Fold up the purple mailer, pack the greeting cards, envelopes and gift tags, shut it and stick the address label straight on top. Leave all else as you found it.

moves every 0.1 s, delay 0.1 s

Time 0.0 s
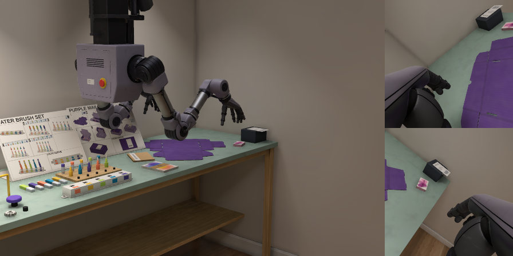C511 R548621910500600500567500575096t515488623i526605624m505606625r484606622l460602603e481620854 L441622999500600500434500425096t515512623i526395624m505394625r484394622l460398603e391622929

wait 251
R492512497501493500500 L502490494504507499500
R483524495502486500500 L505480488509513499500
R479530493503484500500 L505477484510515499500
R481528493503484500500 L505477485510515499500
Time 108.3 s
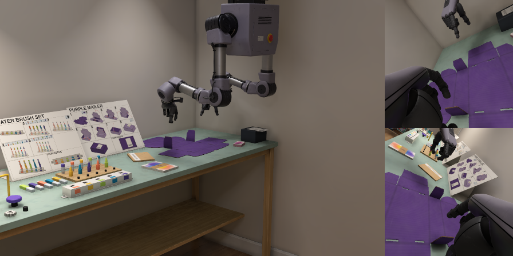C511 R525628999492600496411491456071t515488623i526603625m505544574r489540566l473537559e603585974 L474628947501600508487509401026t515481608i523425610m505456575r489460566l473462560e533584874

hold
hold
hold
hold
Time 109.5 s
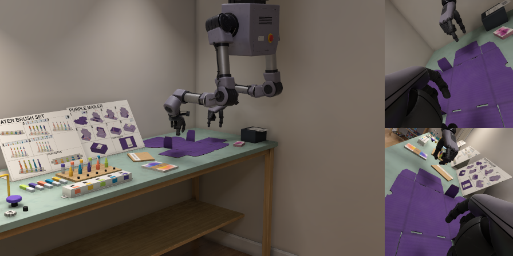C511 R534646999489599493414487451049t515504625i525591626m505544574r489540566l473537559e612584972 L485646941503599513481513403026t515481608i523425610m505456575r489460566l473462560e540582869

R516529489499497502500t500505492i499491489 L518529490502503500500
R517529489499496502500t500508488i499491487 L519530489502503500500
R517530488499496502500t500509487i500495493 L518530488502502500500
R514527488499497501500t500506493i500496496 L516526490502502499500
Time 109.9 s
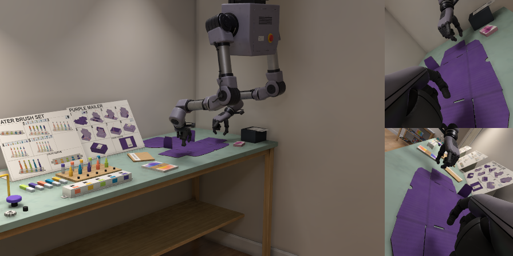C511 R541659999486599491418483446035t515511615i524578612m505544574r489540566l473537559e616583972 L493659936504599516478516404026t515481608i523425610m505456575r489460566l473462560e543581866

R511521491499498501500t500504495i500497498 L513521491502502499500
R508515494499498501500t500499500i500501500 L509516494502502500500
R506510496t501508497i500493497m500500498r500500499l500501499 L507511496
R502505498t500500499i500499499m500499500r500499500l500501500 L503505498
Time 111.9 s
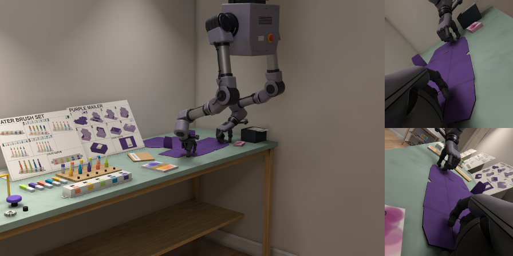C511 R546671999485598489420481443025t516519607i523574610m505543574r489540566l473538560e615583974 L498671933505598518475519405025t515481607i523425610m505456575r489460566l473462560e542581867

Lt500501502
hold
hold
hold
hold
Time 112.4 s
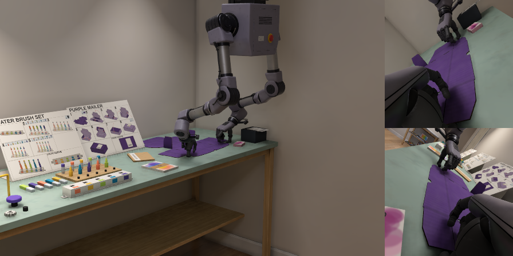C511 R546671999485598489420481444026t516518608i523574610m505543574r489540566l473538560e616584973 L498671933505598518475519405026t516482609i523425610m505456575r489460566l473462560e542581866

R499501500 L500501501t499500500
R498501498 L501502503
R496501495 L504502506
R496501492 L506501508
R497501494 L505501506
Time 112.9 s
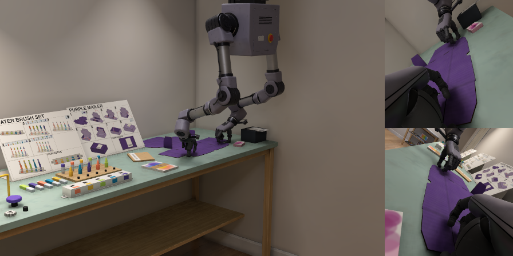C511 R544671999485598489420481444026t515518608i523574610m505543574r489540566l473538560e615584972 L499671934504598518475519405026t515482608i523425610m505456575r489460566l473462560e543581868

R499500497 L503500503
R499494497500498501500 L503495503501502499500t502497500
R499487496500496501500t501503500 L503488503501503499500
R498484495499496501500 L503484504500504500500t503495499
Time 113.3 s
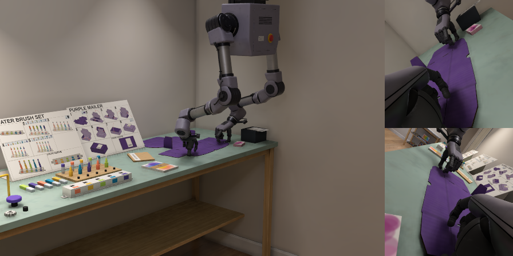C511 R544669999485598490421482442028t514516609i523574610m505543574r489540566l473538560e615584971 L500669935505598518473519406029t514485609i523425610m505456575r489460566l473462560e544581868

R497484494499496501500t502504499 L504483505500504500500
R496485493499496500500t502505499 L506484507501504499500t502494499
R496485491500496500500 L507486507501504499500
R495487490500495500500t502505500 L508487509500504499500t502493499
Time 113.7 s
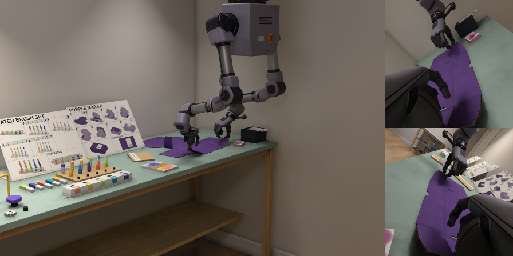C511 R543662997485598488425481437028t515516608i523574610m505543574r489540566l473538560e616583969 L501662937506598518467519408029t515484609i523425610m505456575r489460566l473462560e546581868

R495489490499496500500t502505500 L508489510500504499500t502493499
R496494493499498500500t502505500 L505494507t502493499
R499499497t501505500 L503499503t502493499
R503506503499502500500 L499506497501498500500t501494500
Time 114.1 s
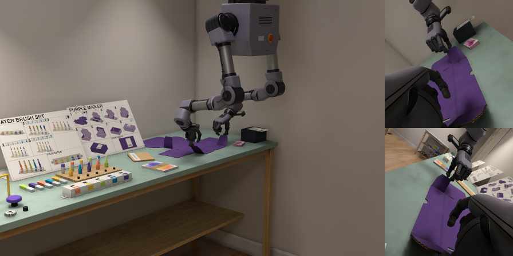C511 R542658994486598488428481433026t516518608i523574610m505543574r489540566l473538560e614583966 L503658939507598517463519409026t516482608i523425610m505456575r489460566l473462560e548581870

R506511509500504500500 L495512492501496500500
R507513510500504500500 L494513491500495499500
R507512510499504500500 L494512491500496499500t500496501
R507509511499504500500 L493509491501497500500
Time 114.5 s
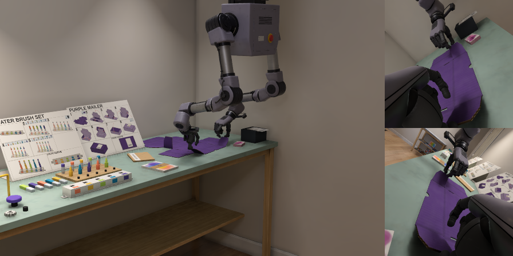C511 R544662998485598488425481437024t516520608i523574610m505543574r489540566l473538560e616583969 L501662936507598517468519407023t516479608i523425610m505456575r489460566l473462560e546581867

R507509510t500501500 L493509491500497501500t500499500
R501516503502500498500t499497500 L497516498497499501500t499503500
R495522496504498497500 L503522506496502501500t499504500
R489514487501495500500t499497500 L509514514500506500500t499504500
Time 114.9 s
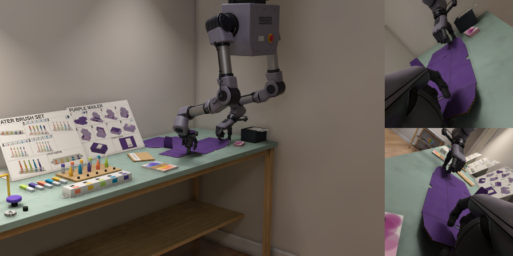C511 R545668999487599489423483438024t516521608i523574609m505543574r489540566l473538560e616584972 L499668934506599516470517406023t516478608i523425610m505456575r489460566l473462560e543581867

R489503482498492502500 L513503517503508499500
R493494486498491502500 L510494512503509499500
R498490492499491501500 L507490505501509500500
R498486494498495502500 L505486504502505499500
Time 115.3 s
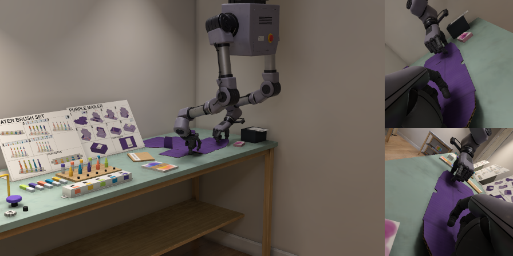C511 R542669994486598487431481430026t515519608i523574609m505543574r489540566l473538560e609584970 L503669939508598518459519411026t515482608i523425610m505456575r489460566l473462560e543583874

R496483493497498503500 L505484506504502498500
R494484491496500503500 L506484508504500498500
R492486489496500503500 L508485511504500497500
R492488487496500503500 L509488514505500497500
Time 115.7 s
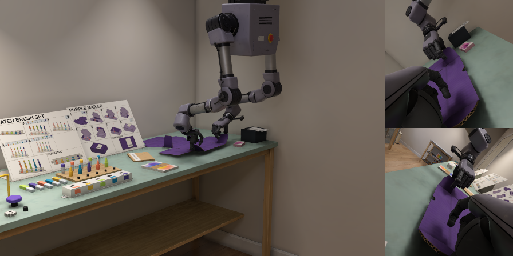C511 R539662991483597482434475429026t515518609i523574609m505543574r489540566l473538560e610584968 L506662942511597522456525413026t515482608i523425610m505456575r489460566l473462560e545582873

R490491486496500503500 L509491514505500498500
R489494484496500503500 L511493515504500498500
R489496484496500504500 L511496516504500497500t501499500
R489499484496500504500 L511500516505500497500
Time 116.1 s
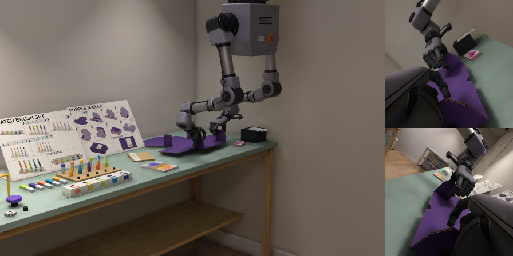C511 R535658985479595477436469430029t515515610i523574609m505544575r489540566l473538560e609584965 L510658948514595528457531415029t515485609i523425610m505456575r489460566l473462560e548582875

R487502481495500504500t501505497 L512502519506499497500t502494498m500501498
R486505480495501504500t502510495 L513505520506499497500t502489496
R490510484496501504500t502508496 L511509517505499497500t502490496
R492512488496500503500t501505498 L508511512504500498500
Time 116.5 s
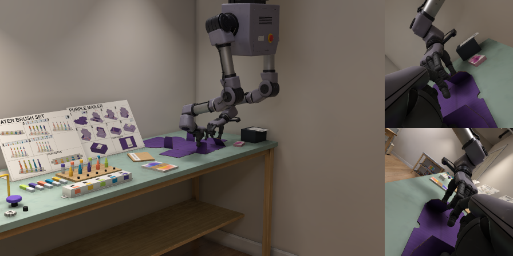C511 R530659977473592472438461432026t515518607i523574609m505544574r489540566l473538560e606584962 L515660956518592535458539418026t516481608i523425610m505456574r489460566l473462560e549582880

R493514490 L507513510503500499500
R494516492499500501500t500501500 L505516508t500499500
R495516491 L506516508
R495510492t500498501i501506500 L505510508t499502501
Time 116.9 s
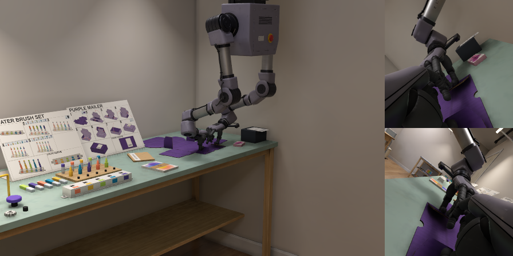C511 R528666974471590468440457433019t516522606i523568609m505543574r489540566l473538560e602584965 L517666959520590539459544420019t517477607i523431610m505456574r489460566l473462560e546583883

R496503493t500497502i501509501 L504503506t499503501i501492500
R498495496t499497502i501511501 L502495503t499503501i501491500
R500486500t499496502i501512501 L500485499t499504501i501490500
R503479503t499497501i501511500 L498479497t499504501i501491500
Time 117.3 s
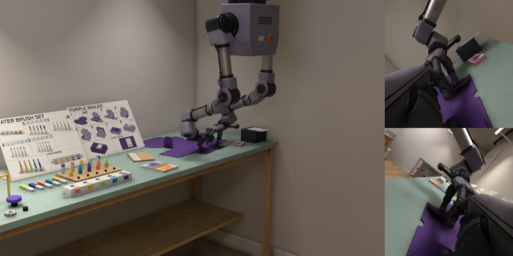C511 R528664975470590467440456434023t516521608i523572610m505543574r489540566l473538560e602584966 L517664959520590540459544420022t516479608i523428609m505456574r489460566l473462560e544583884

R505479506 L496479494i501494500
R507481510503502497500t500499500i500503500 L493481490496498502500
R508483513504504496500i500496500 L490483487495496502500t500499500i500503500
R509484514505505496500i499494500 L490484487494495502500t500499500i499505500
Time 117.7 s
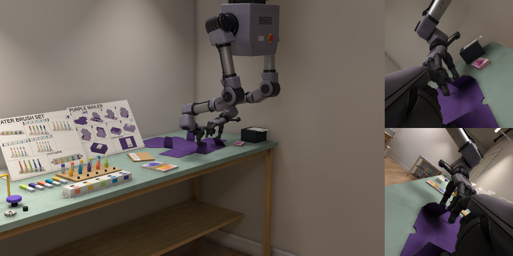C511 R531656978472591471437459434030t515518609i524581610m505543574r489540566l473538560e607584962 L515656955518591537461541418029t515482608i524420609m505456574r489460566l473462560e549582879

R508486514504505496500t500501500 L490486488495496503500
R505491509 L494492493497498502500
Ri500499500 L498498497i500501500
R500500500501500500500
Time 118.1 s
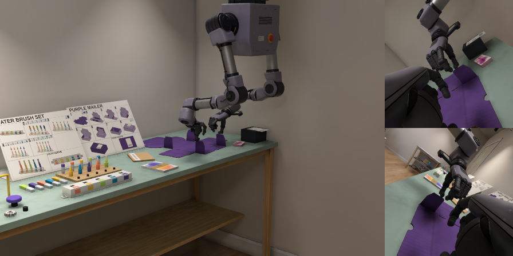C511 R534651983475594476432465436026t515518609i523575610m505543574r489540566l473538560e612583960 L511651951514594532464534413026t515481608i523425610m505456574r489460566l473462560e553581875

hold
hold
hold
hold
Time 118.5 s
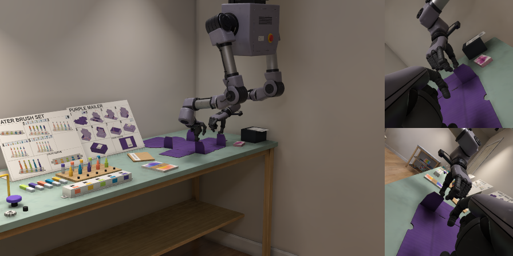C511 R534651983475594477432466435026t515519609i523575610m505543574r489540566l473538560e612583960 L511651951514594532464535414025t515481608i523426610m505456574r489460566l473462560e553581874

hold
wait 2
R502499518500503499500 L485498492498496500500
R504497536501507497500 L469497483497492501500
R504496542502509497500 L463496481497491501500
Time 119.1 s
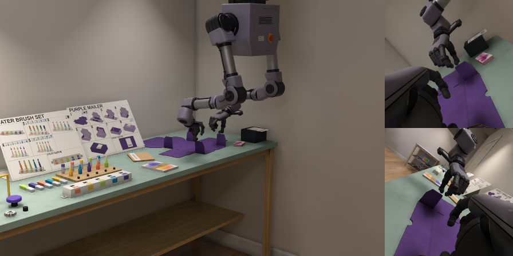C511 R534651988475594478429467438026t515519609i523575610m505543574r489540566l473538560e613583962 L507651948512594530467533411025t515481608i523426610m505456574r489460566l473462560e551581873

R504497541502509498500 L464497480497491501500
R505500542502509497500 L464500481497491501500
R503503541502508497500 L464504483497491501500
R501510539502508497500 L465511484496491501500
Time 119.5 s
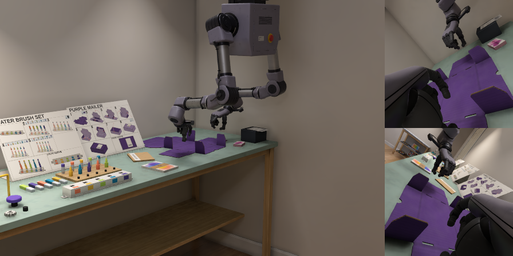C511 R536650999477596484420472447026t515519609i523575610m505543574r489540566l473538560e618583975 L490650940507596527479528406025t515481608i523426609m505456574r489460566l473462560e541580863

R500517538502509497500 L467518485496491501500
R499523534503509497500 L469524489497491501500
R498527531503508498500 L471528490497491501500
R498529530502508498500 L471528491496491501500
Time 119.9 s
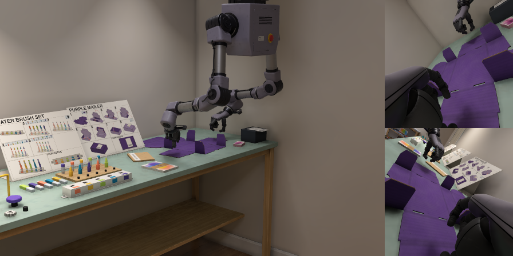C511 R536658999480597489413477457026t515519609i523575610m505543574r489540566l473538560e615583986 L476659934503597523492523403025t515481608i523426610m505456574r489460566l473462560e531580861

R498529529502508497500 L474528492496491501500
R498523517502505498500 L484522496
R499516504 L496516498499498501500
R499508497 L502509501
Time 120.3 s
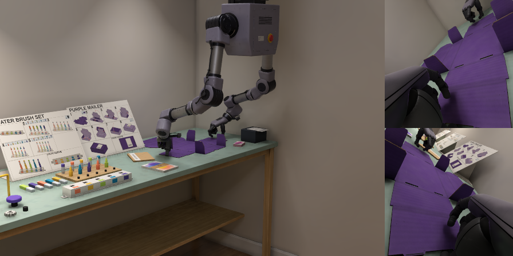C511 R535670999482598493409480465026t515519609i523575610m505543574r489540566l473538560e606582994 L466670931500598519501519402025t515481608i523426609m505456574r489460566l473462560e522581866

R498502496 L503503503
R497502494 L505501506
R496501492 L507501508
R497501493 L505501505
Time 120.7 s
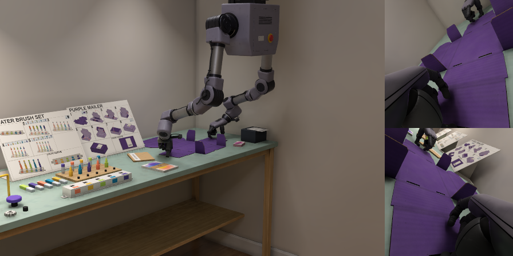C511 R534671999482598494409481464026t515518608i523575610m505543574r489540566l473538560e605582994 L468671933500598519502519402026t514482608i523426609m505456574r489460566l473462560e523582868

R499500495 L504500503t502499501
R499493495499498500500t503502500 L504493503501502499500t503498501
R499485494499496500500t504503500 L505485504501504499500
R497481493500496501500t504504500 L505481505501505500500t504496499
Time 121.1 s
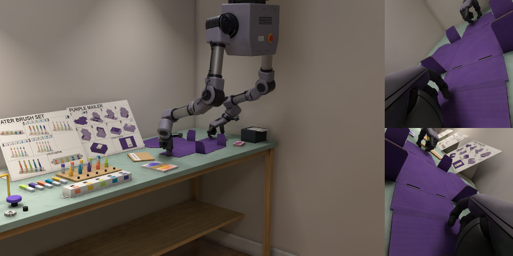C511 R534668999483598493409481462029t513515609i523575610m505543574r489540566l473538560e605583992 L469669934500598518499518402029t513485610i523426609m505456574r489460566l473462560e524582868

R495481491500495501500t504505499 L506481507501505500500t504494499
R494483488499495500500t504506499 L507482510501505499500
R492484487499495500500t504507499 L509483512501505499500t505492498
R492486485499495500500t504507499 L511485513501505499500
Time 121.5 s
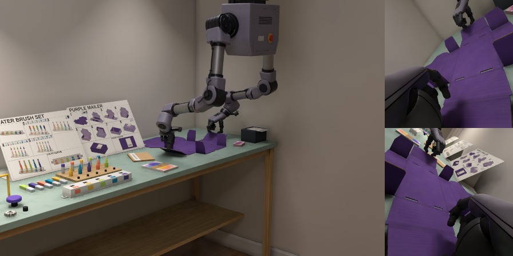C511 R533661999483598493412482455029t515515609i523575610m505543574r489540566l473538560e608583990 L470661936501598519491519402030t514486610i523426609m505456574r489460566l473462560e526582866

R492488485499496501500t504508499 L511488514500504499500t504491498
R494493489499497501500t503508499 L508494510500503500500t504492499
R499499495499499500500t503508499 L504499504501501500500t503492499
R504506504499503500500t501505500 L498506495501497499500t502493500
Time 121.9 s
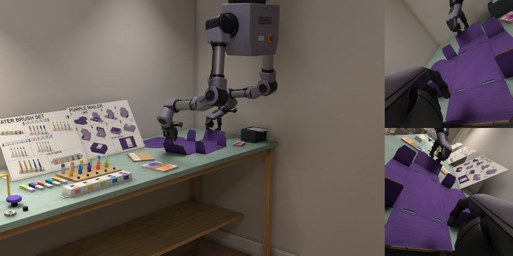C511 R530656999483598491415481451025t517520608i523575610m505543574r489540566l473538560e607583986 L473656940502598518486518403025t517481607i523426609m505456574r489460566l473462560e528582868

R508510512499505500500 L493511489501495499500
R509512515499505500500 L492514487501495500500t501496501
R509511515500505500500t499499500 L490512487500495500500t498503501
R509510514501504500500t498496501 L490509486500496500500t497505501
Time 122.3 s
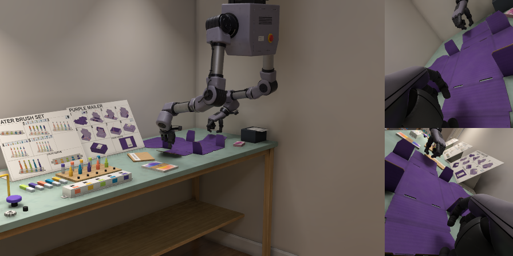C511 R533660999483598491412481457021t518524608i523575610m505543574r489540566l473538560e608583990 L470661935502598519492519402020t518476608i523426609m505456574r489460566l473462560e526582866

R507509512501503500500t498495501 L492509489500496500500t498505500
R501516508502505497500 L494517496496495500500t499503500
R495523501502506494500 L497524504494494500500
R489517490500504499500 L504516513499496501500
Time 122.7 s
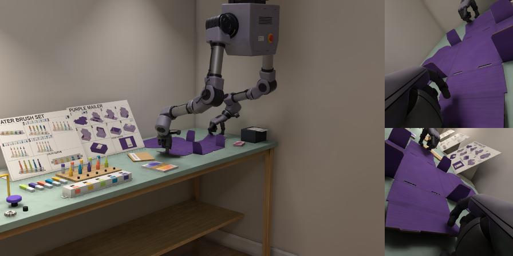C511 R535667999485599494409484462026t516519609i523574610m505543574r489540566l473538560e607582993 L467667932501599516499516401025t516481608i523426609m505456574r489460566l473462560e523581865

R487504482499501505500 L512503518505499501500
R493490483498498505500 L513490515506503500500
R495479489498495504500 L509480509505505500500
R494475491498494504500 L506475509504506500500
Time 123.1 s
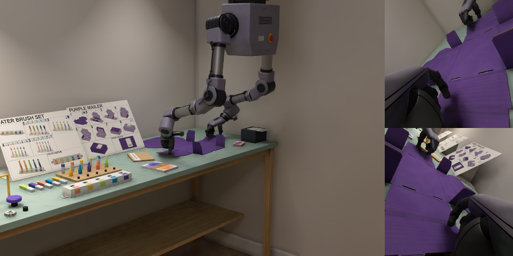C511 R531666999481598492410479463026t516518609i523574610m505543574r489540566l473538560e604583989 L471666938501598521499521402026t516481608i523426609m505456574r489460566l473462560e526583870

R495476489498495504500 L507475509503505500500
R494475489499495503500 L508475509503505499500
R494475488498495503500t500500499 L509475510504505499500
R491478486498495503500 L509478513504505500500
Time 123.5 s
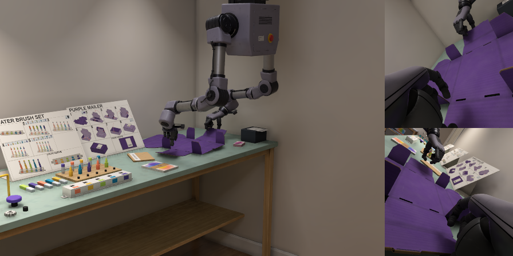C511 R528655999477597489414474456026t516518609i523574610m505543574r489540566l473538560e608583986 L474655942503597526491526404026t516481608i523426609m505456574r489460566l473462560e529582867

R490480483498495503500 L512480516503505499500
R489482482498495503500 L512482517503505499500
R488482480498494503500t500501500 L513482519504505499500
R483482472497493504500 L519482526505507499500
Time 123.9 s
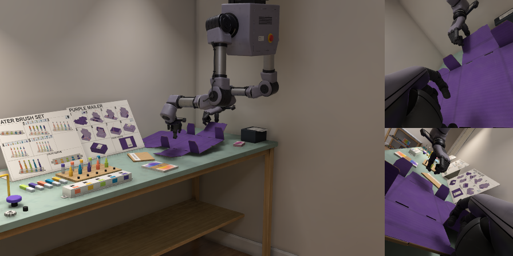C511 R523646999473595484419469450027t516518608i523574610m505543574r489540566l473538560e608584982 L480646950505595530484531406026t516481608i523426609m505456574r489460566l473462560e532582869

R481485469497493503500 L522485530504507499500
R490495487500500498500t499501500 L509495514498500500500
R503507510504508493500 L492507492492492501500
R511513520505511491500 L485513481490489501500
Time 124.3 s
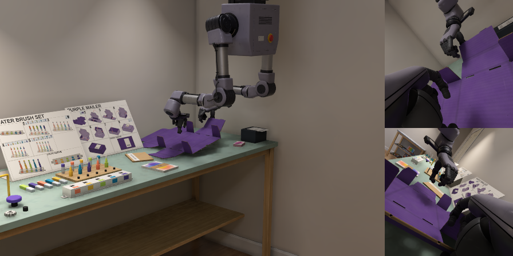C511 R518642999474595483421469448026t515518608i523574610m505543574r489540566l473538560e603585975 L485642957506595530481531407026t516481608i523426609m505456574r489460566l473462560e538584877

R513514524506511491500 L483515479490489501500
R517520530504507494500 L479520473493493501500
R522524534 L477524467
R521511532t501500500 L479511469
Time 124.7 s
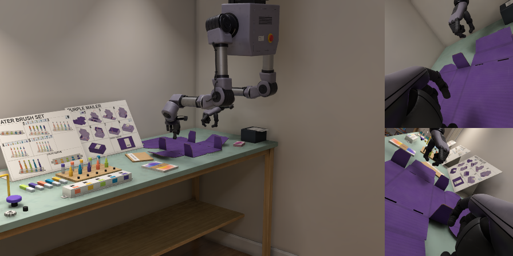C511 R526650999483598491412481457026t515519608i523574610m505543574r489540566l473538560e606584978 L476651946502598519493519402026t516481608i523426609m505456574r489460566l473462560e536583872

R516493524 L484494476500500501500
R507474510 L493474489
R500463499 L501462501
R498473496 L503473504
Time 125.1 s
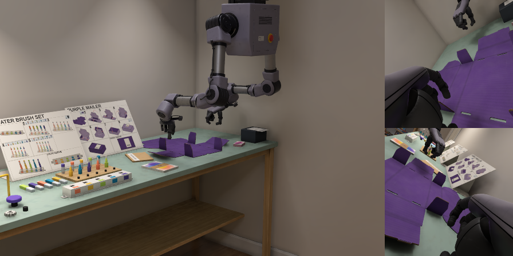C511 R531644999482598492412481457026t516519608i523574610m505543574r489540566l473538560e612583987 L471645938501598519493519402026t516481608i523426609m505456574r489460566l473462560e529580862

L501492502
hold
R499500500
hold
hold
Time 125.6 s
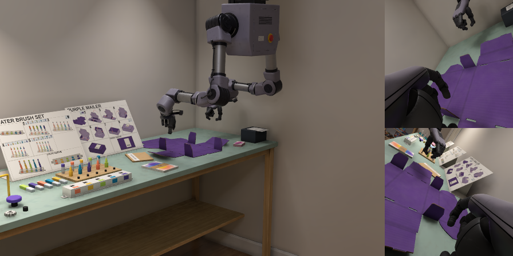C511 R530640999483598492412481457026t516519608i523574610m505543574r489540566l473538560e614583986 L471640939501598519493519402026t516481608i523426609m505456574r489460566l473462560e530580860

R509507487500504502500 L490508488502502500500
R519515474499507503500 L479515475503505499500
R523519466498508504500 L474517467503506499500
R521518470499508504500 L473517470504506499500
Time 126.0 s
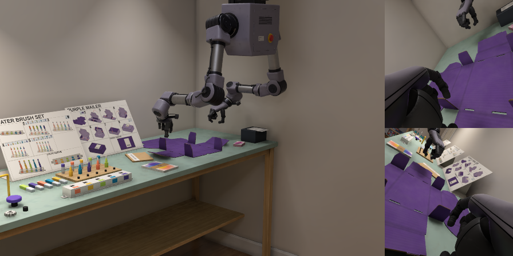C511 R535644999479598492410478463026t516519608i523574610m505543574r489540566l473538560e619583980 L466645932503598522488522403026t516481608i523426609m505456574r489460566l473462560e523578856

R522519471499508504500 L475519472505506499500
R519522474499508504500 L478522474504506500500
R514530482499508504500 L485530481504505500500
R507535492499508504500 L492535490504505499500
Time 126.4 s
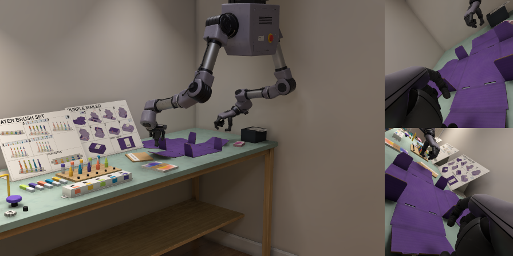C511 R544654999473596493407472475026t516519608i523574610m505543574r489540566l473538560e630580968 L455654920506596528480528406026t516481608i523426609m505456574r489460566l473462560e508574853

R504535498499505502500 L497535497
R501529500 L499529499
R500520500 L501521500
R499511499 L502511501
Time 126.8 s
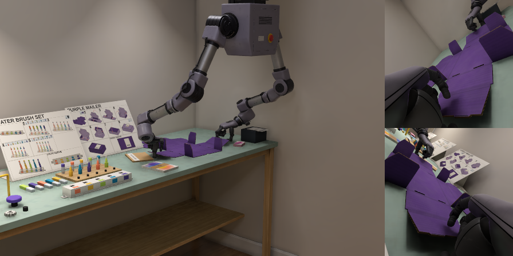C511 R545668999469595494407469481026t516519608i523574610m505543574r489540566l473538560e627581968 L454668919508595531477532408026t516481608i523426609m505456574r489460566l473462560e499575866

R496505496 L505505504
R493501492 L508502506
R488500488 L512501510
R486500486 L514500513
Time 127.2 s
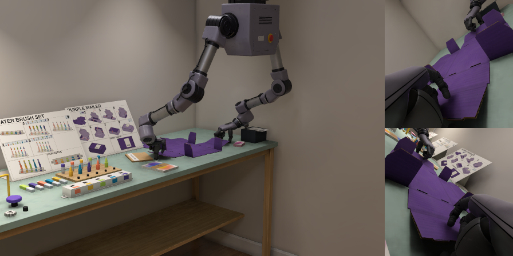C511 R542669999470595494407469481026t515518608i523574610m505543574r489540566l473538560e624582968 L457670921508595530477531408026t515482608i523426609m505456574r489460566l473462560e500576869

R490500491t500500501 L511500510
R496500496
hold
hold
